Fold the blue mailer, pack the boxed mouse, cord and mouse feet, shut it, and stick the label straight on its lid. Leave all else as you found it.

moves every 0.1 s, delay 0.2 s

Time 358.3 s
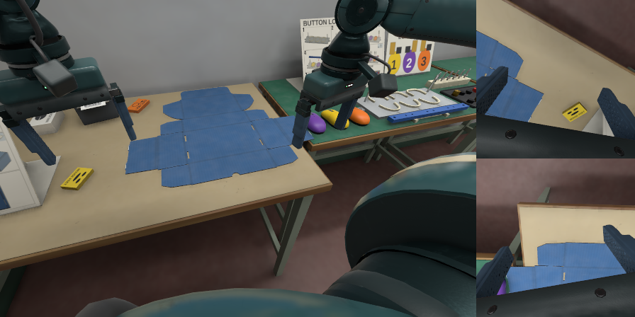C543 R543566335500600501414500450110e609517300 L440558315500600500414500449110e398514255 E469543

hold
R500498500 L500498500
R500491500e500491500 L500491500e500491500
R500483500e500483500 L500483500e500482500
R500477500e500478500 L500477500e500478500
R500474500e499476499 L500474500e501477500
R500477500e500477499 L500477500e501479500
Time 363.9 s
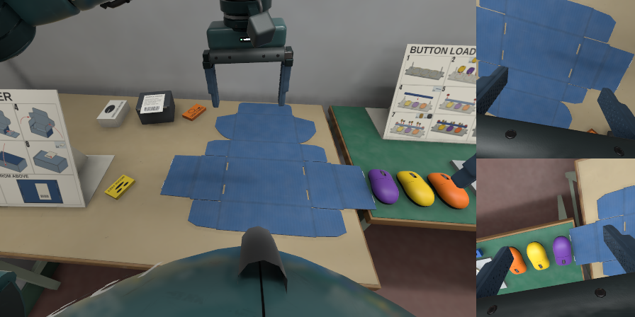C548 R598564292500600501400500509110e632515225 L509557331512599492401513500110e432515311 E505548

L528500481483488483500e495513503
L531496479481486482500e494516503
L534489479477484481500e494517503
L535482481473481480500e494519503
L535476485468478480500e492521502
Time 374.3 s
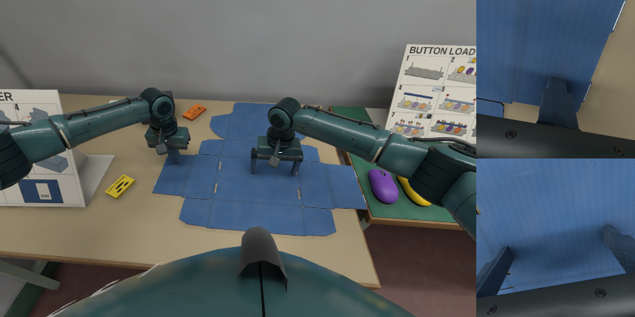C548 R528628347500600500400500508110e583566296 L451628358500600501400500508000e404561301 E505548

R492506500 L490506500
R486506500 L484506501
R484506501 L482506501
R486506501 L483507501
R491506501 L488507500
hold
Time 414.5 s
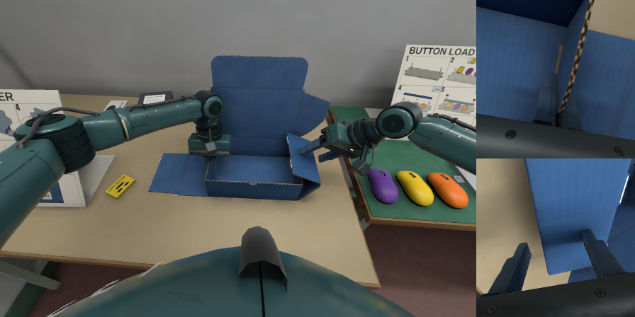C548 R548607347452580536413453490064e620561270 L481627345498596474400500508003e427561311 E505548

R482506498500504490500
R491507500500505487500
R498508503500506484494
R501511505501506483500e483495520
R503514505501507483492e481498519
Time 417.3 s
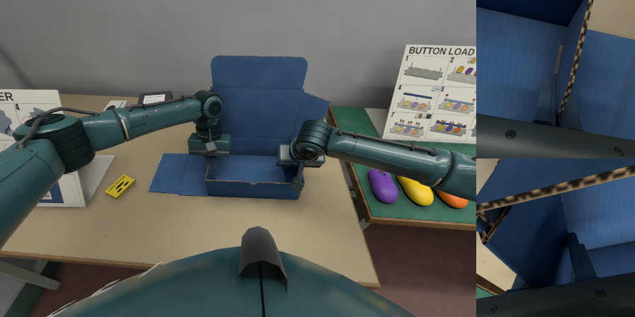C548 R541622349503591542400500506023e603564286 L481627345498596474400500507003e427561311 E505548

R503500503
R501499503
R501500503
R501500503
R501500502500500500493
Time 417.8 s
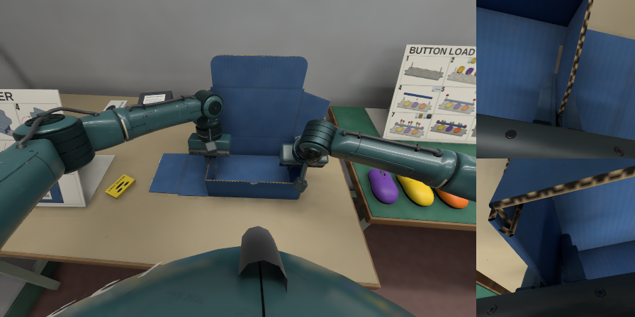C548 R542622349502591542400500506015e604564286 L481627345498596474400500507003e427561311 E505548

R501500502500500500493
R499500502500500500495
R499500502500500500495
R498501502
R499503502
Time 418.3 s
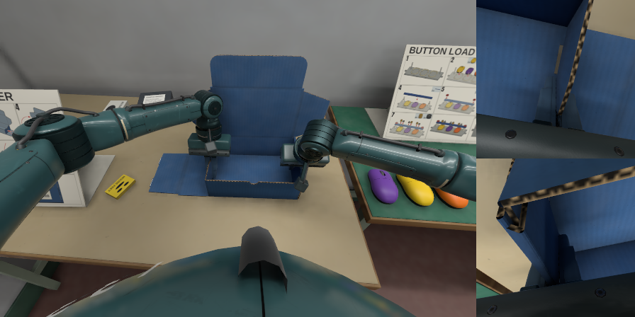C548 R543622349503591542400500506009e604564286 L481627345499596474400500507003e427561310 E505548

R499505502
hold
R499504502
hold
hold
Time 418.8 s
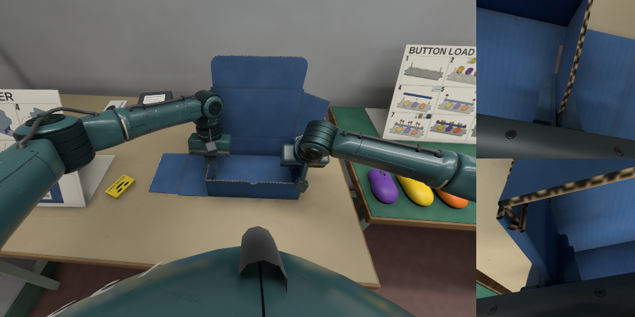C548 R543622349503591542400500506008e604564286 L481627345498596474400500507003e427561311 E505548

R500508502500500500507
R500513502
R501517502500500500507
R501521502499500500507
R502523501
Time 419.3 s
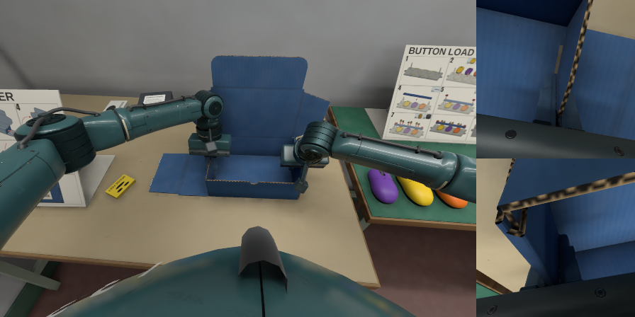C548 R543623350503590543400500506009e604565285 L481627345498596474400500507003e427561311 E505548

R502525501
R502525501
hold
R502522502500500500507
hold
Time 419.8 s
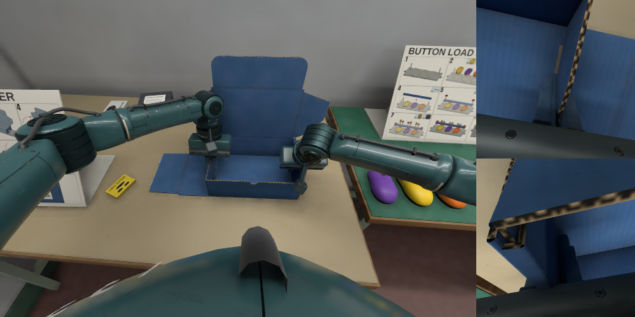C548 R543625350503591542400500506010e604565286 L481627345498596474400500507003e428561311 E505548

R502521502500499500490 L500516496497502501515
R501519504 L500511496
R500516506500498500500 L500505496497501501525
R500516506 L497499497498500501500
L498490498500500500500
L498471501505499500500e486483501
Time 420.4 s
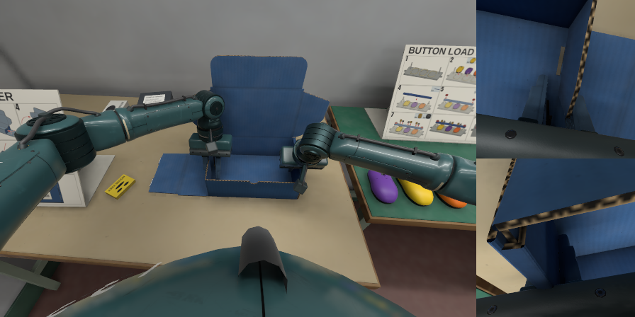C548 R543624350502591542400500504009e604565285 L481627343497596473400499508032e427561310 E505548

L497456502509498500500e477474499
L494455502509498499500e477475498
L490463503508498499491
L475478506507498500500
L458492509505499500485
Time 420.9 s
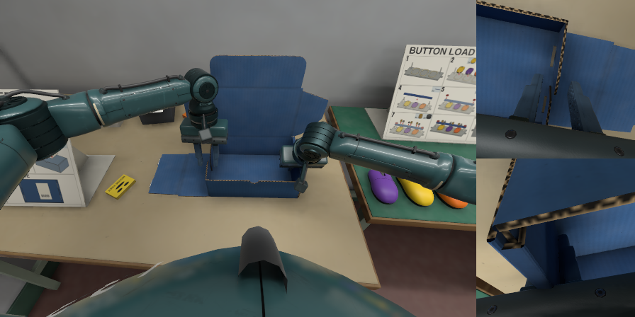C548 R543624350502591542400500504009e604565285 L479608343499599486400500505032e416550310 E505548

L450501511504500500500
L449505511504500500494
L452511510503500500500
L456518508503500500495e476502481
L461528507e481504483
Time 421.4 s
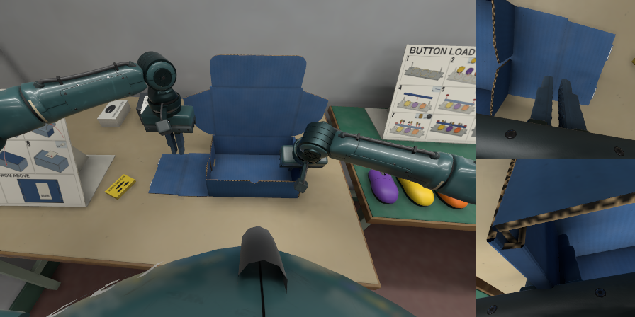C548 R543624350502591542400500504009e604565285 L452605348500600497400500504005e397549299 E505548

L467537504e486509485
L472541503500500500500e491512489
L478541503e495512492
L487533502
L496522501
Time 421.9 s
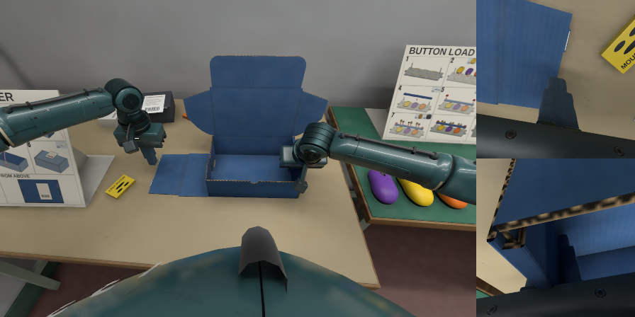C548 R543624350502591542400500504009e604565285 L435622350500600499400500504000e390554292 E505548

L501512501
hold
hold
L506504499
L511503498499499500500
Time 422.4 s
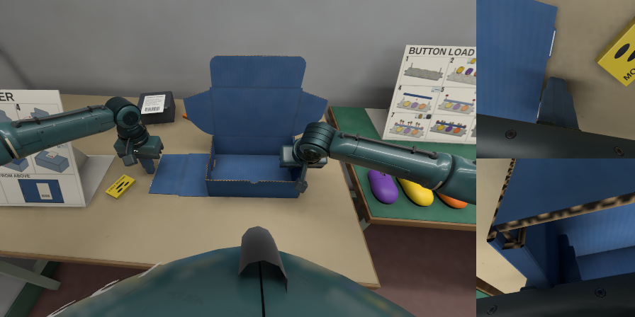C548 R543625350502591542400500504009e603565286 L433629350500600500400500504000e391556292 E505548

L511499498
L507495499499500498500
L508486500500501494500
L510479500499501489500
L514477500499500484500
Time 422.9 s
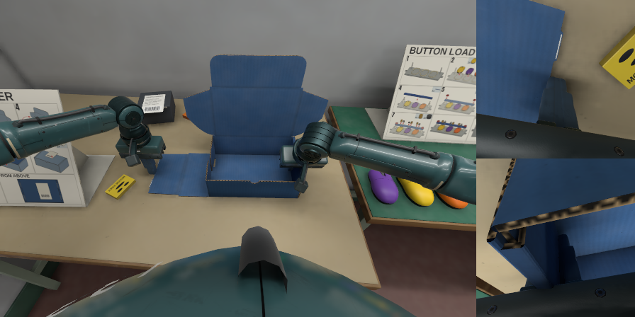C548 R543624350502591542400500504009e604565285 L435626349502600500400502503000e390555291 E505548

L517478500499500481500
L521481500499501481500
L524486500499501481500
L525494501499500483500
L524504503499500486500
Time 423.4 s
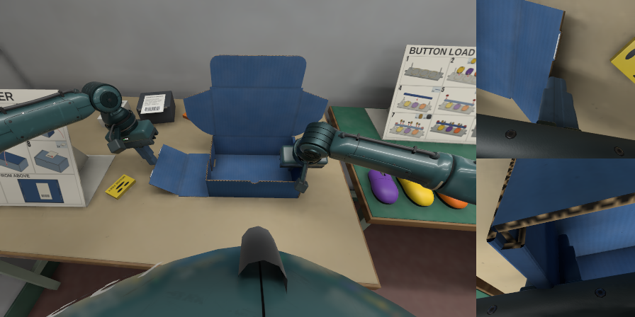C548 R543625350502591542400500503009e604565285 L441615349529596499404529503000e385554287 E505548

L522514510499501489500e509509507
R501515501 L519522515499500491500
L516526512500500494500
L515528505500500496510
L516521501501500498507
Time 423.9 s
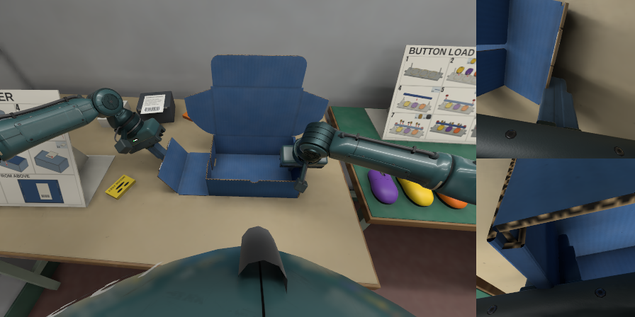C548 R544625351503591542400501507009e603565286 L450619354550587499413550503000e389559290 E505548

L518510499503501500517
L522497499507501501500
L518481502510499500532
L516474503511499499500
L520478503510500500531
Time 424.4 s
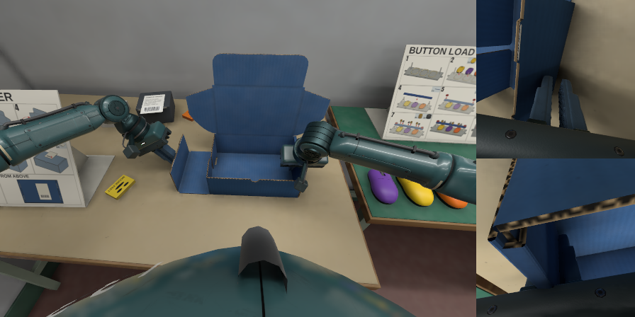C548 R544625350503591542400501506009e603565285 L456618353551586506414551508019e387559287 E505548

L524483503510500500500
L528488503510500499523
L532495503510500500500e507500508
L534500501509500501500e510501511
L532503497506499503500e513502513
